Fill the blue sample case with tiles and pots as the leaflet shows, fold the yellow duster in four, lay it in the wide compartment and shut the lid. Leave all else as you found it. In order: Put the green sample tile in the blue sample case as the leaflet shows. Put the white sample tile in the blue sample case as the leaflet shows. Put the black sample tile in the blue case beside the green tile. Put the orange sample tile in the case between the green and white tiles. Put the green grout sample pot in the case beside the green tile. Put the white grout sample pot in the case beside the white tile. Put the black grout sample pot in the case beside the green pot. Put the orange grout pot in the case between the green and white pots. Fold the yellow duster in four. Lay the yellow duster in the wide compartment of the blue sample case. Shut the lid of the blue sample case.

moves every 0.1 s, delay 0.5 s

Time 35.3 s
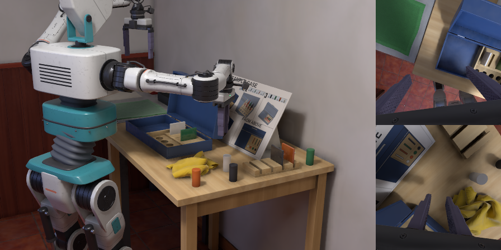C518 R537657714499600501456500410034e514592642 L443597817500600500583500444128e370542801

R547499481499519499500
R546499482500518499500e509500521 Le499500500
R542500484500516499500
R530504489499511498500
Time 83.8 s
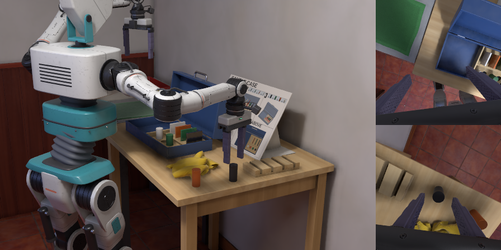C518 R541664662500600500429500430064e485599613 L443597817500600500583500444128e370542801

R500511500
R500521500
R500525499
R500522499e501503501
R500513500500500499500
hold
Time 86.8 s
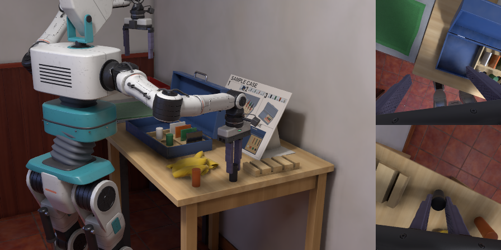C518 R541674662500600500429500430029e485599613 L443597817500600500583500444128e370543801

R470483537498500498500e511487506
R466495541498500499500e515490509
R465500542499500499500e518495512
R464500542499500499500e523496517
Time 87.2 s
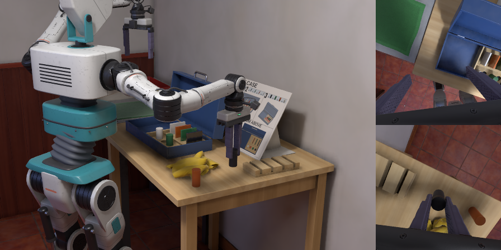C518 R541660663500600500429501430029e485599613 L443597817500600500583500444128e370542801

R464500543498500499500e530495524
R464500543498500498500
R465500543499500498500
R465500542499500499500
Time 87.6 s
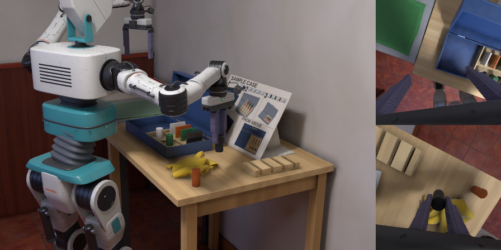C518 R527651680503600496429500430029e489595615 L443597817500600500583500444128e370543801

R464500542499500499500
R464501543499500499500
R465503542498500499500e527490569
R468507539498500499500e519490569
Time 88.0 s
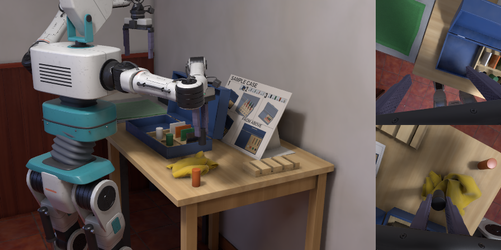C518 R511651698507599493429500430029e502593626 L443597817500600500583500444128e370542801

R476517530
R484527519500500500500
R493528509
R498524503
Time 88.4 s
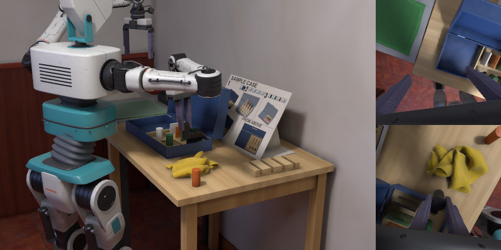C518 R495652716510599490429500430029e517590650 L443597817500600500583500444128e370542801

R499514500
R500504500
hold
hold
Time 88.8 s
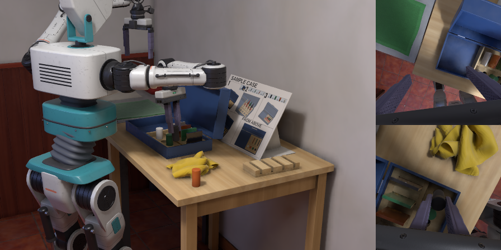C518 R486660727511599488429499430029e523589674 L443597817500600500583500444128e370542801

hold
R500500500
R500502500
R499504501
R499505501
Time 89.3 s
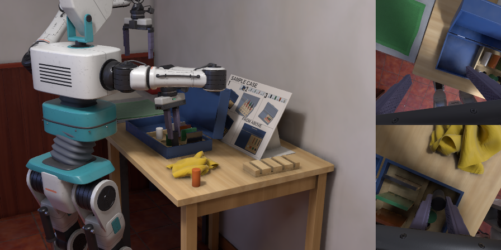C518 R486665728511599489429500430029e523591675 L443597817500600500583500444128e370542801

R500504501
R500503501501500500500
R499503500502500501500
R500504499503500503500
R501504499504499504500
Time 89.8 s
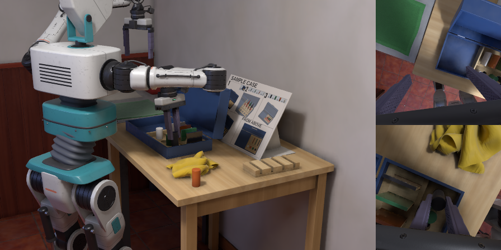C518 R486666728511599489429500430029e523592675 L443597817500600500583500444128e370542801

R502503499505500505500
R501503499505500505500
R501504499504500504500
R501504499503500503500
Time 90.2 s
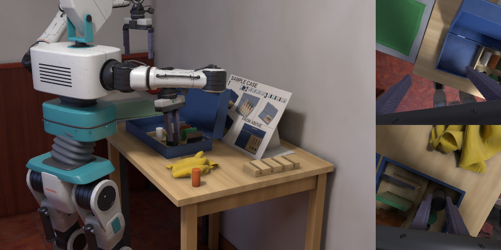C518 R486668728510599490429500430029e523592675 L443597817500600500583500444128e370542801

R501504499502500502500
R501504499
R500504500
R500503500
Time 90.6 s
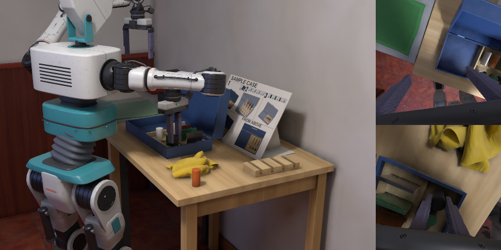C518 R486670728502600497429500429029e522593666 L443597817500600500583500444128e370542801

hold
hold
R501501500500500500511
hold
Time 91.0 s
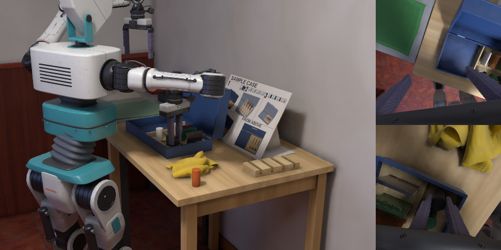C518 R487671727500600500429500429029e521594661 L443597817500600500583500444128e370542801

hold
hold
hold
hold
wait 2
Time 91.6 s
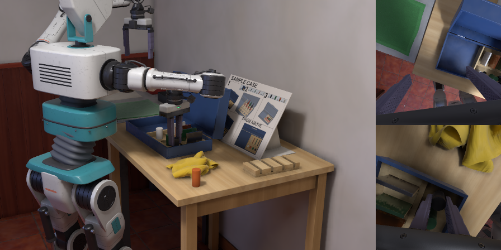C518 R487672727500600500429500429029e521594661 L443597817500600500583500444128e370542801

R500490500 L504505496499497500460
R501480500500499500523 L508511491499493500460
R506474501499495499500 L512518485498488500460
R513472503498491497500 L517523480497484500500
R519477505497487495500 L519527478497482500500
R523485505497484494500 L520528477497481500460
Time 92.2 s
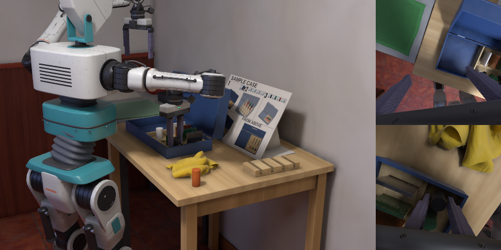C518 R487672727500600500429500429040e521594661 L443597817500600500584500445128e370542801

R525489506497483494500e501493505 L520528477497481499470e514505496
R526489506497482494500 L520527477497481499500e514504495
R526489506497482493500 L520527477496482499500e515506495
R525489506497483493500 L520527477496482499500
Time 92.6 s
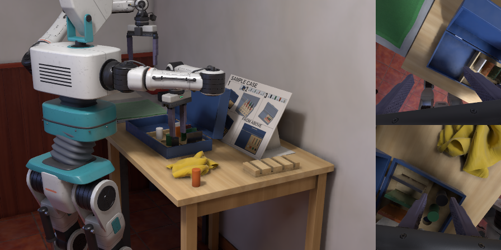C518 R491660728503600499436501423062e521591661 L449606810500600496593499463105e374544801

R524489506497483494500 L520527478497481500500
R523489506497484494500 L520527478497481500500
R519492505498488495500 L521527477497481499500
R513495504499492497500 L521527477497481499500
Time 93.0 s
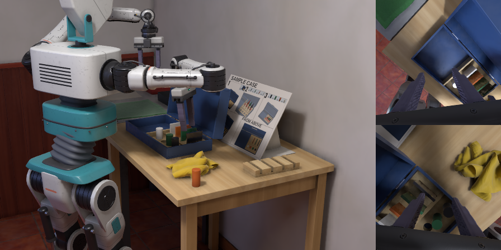C518 R500656730511599496456502410063e522588663 L457616801502600493599497487064e381547799

R506497502499496498500 L520527477497481499500
R502499500 L520527478497482499500
L520527479497482499500
L519525480497483500500e515515493
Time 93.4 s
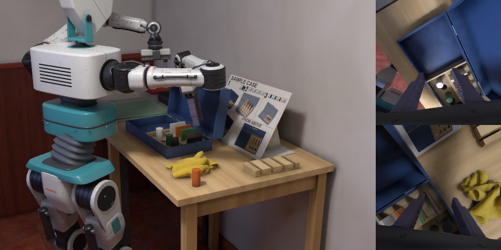C518 R512650733522597496483500402063e522587665 L467630790505599488598498519064e388550797

L515519484497486500500e512514496
L510513489498491499500e507511500
L505506494499496499500e502506501
Le500502501
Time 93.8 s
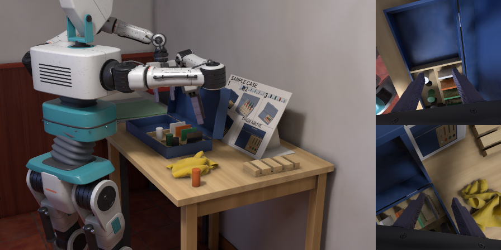C518 R514649734525597497488500401063e522587665 L475642780509599486589499546064e396555793

hold
L500500501
hold
B493500504
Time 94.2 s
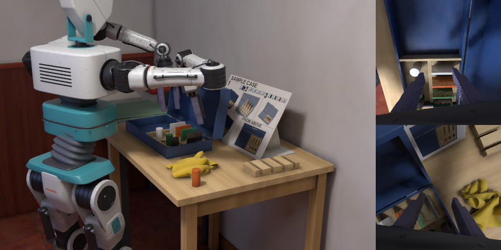C518 R514649734525597497488500401063e522587665 L481649774512598484579500561064e401561791

B480500510
B466499518
B454499524
R499499500501499500500 L499499499501499500500 B446499528
B441499531
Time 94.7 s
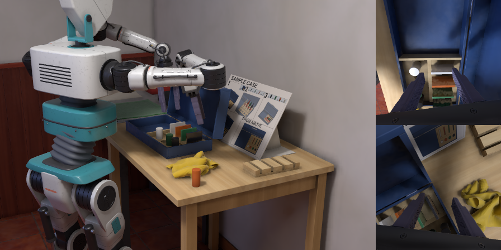C518 R514649734525597497488500401063e522587665 L481650774512598484579500561064e401562791

B439498532
B441498531
B447498528
B456499523
